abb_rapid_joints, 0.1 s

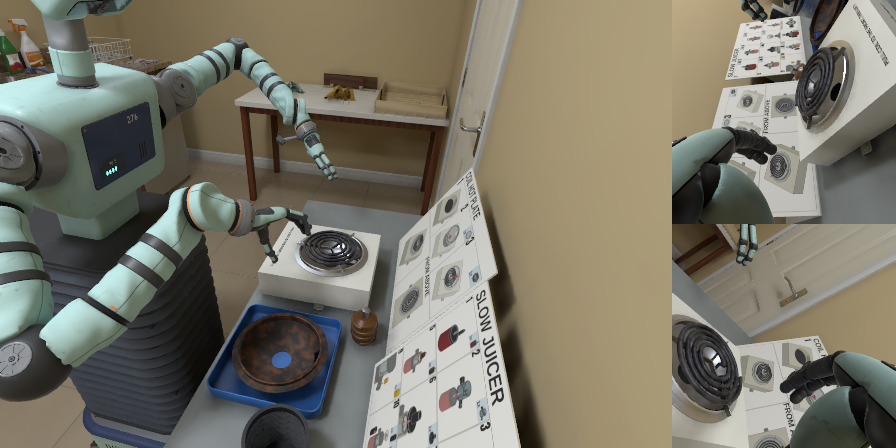R joints 44 44 -38 127 54 -71 35, 476 -51 963, 41 15 -90, 52 77 36, 72, tips 12 -3 104, 18 81 105, 4 81 105. L joints 39 103 -52 124 84 -15 -18, 458 333 943, 44 10 -89, -51 85 -16, 81, tips 13 21 98, 18 -99 98, 3 -101 99. Torso joints 237. Camera 679 -607 1398, -16 82 -55, 98 22 3
T_ROB_R: MoveAbsJ [44.5,44.3,-38.2,127.2,54.2,-70.6,35.4], vmax, fine, tool0;
T_ROB_R: g_MoveTo 71.7;
T_ROB_R: Set_thumb [12.5,-3.1,104.5];
T_ROB_R: Set_index [18.0,81.2,105.3];
T_ROB_R: Set_middle [3.7,81.2,105.1];
T_ROB_L: MoveAbsJ [39.2,103.1,-52.3,123.9,83.7,-15.1,-17.5], vmax, fine, tool0;
T_ROB_L: g_MoveTo 80.6;
T_ROB_L: Set_thumb [12.9,21.1,97.7];
T_ROB_L: Set_index [17.7,-99.2,98.2];
T_ROB_L: Set_middle [3.1,-100.5,98.8];
Set_torso [237.2];

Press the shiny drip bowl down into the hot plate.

Stop;
